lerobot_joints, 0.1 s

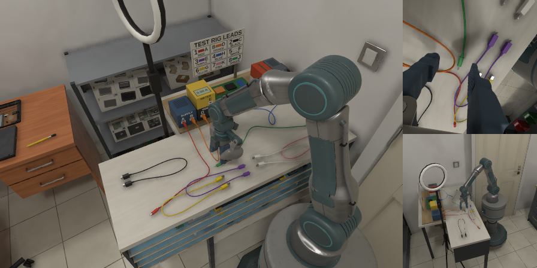R joints -14 15 121 4 48 -82, 428 114 59, -8 3 -100, -99 -7 7, 59. Torso joints 90. Base. Camera -101 427 873, 63 -27 -73, -45 -89 -6
{"j1.pos": -14.2, "j2.pos": 14.8, "j3.pos": 121.2, "j4.pos": 3.8, "j5.pos": 47.9, "j6.pos": -82.4, "grip.pos": 66, "t1.pos": 90.3, "forward.pos": 0.0, "left.pos": 0.0, "turn_left.pos": 0.0}

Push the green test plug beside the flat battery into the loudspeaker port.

{"j1.pos": -13.0, "j2.pos": 24.8, "j3.pos": 109.5, "j4.pos": 5.0, "j5.pos": 64.2, "j6.pos": -82.1, "grip.pos": 22, "t1.pos": 90.3, "forward.pos": 0.0, "left.pos": -0.1, "turn_left.pos": 0.0}
